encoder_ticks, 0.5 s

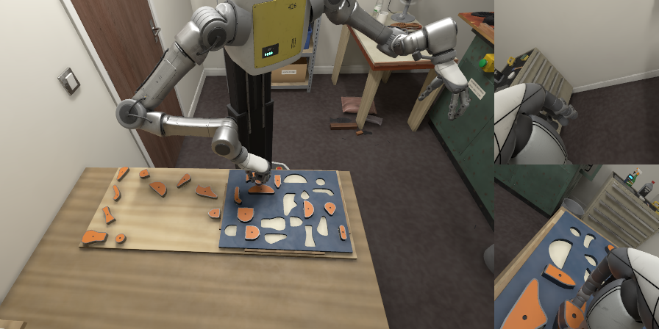R joints -8 59 -33 137 38 -52 2, 379 -260 954, 0 -1 -100, 64 77 -1, 14, tips 15 30 134, 16 71 135, 7 48 69, -11 46 61. L joints 23 54 -17 129 40 -91 46, 582 340 1162, 0 0 -100, -100 0 0, 104, tips 9 10 133, 25 -112 135, 6 -113 135, -11 -113 131. Torso joints 915. Base. Camera 892 -568 1737, -58 30 -75, 51 86 -6
1954,2719,1676,3604,2481,1454,2074,14,15,30,134,16,71,135,7,48,69,-11,46,61,2307,2661,1858,3512,2503,1011,2567,104,9,10,133,25,-112,135,6,-113,135,-11,-113,131,915,0,0,2048

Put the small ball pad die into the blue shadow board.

2226,2670,1547,3489,2712,1408,1860,0,14,37,133,17,65,134,7,48,69,-11,46,61,2305,2661,1859,3513,2503,1012,2567,104,9,10,133,25,-112,135,6,-113,135,-11,-113,131,915,0,0,2048
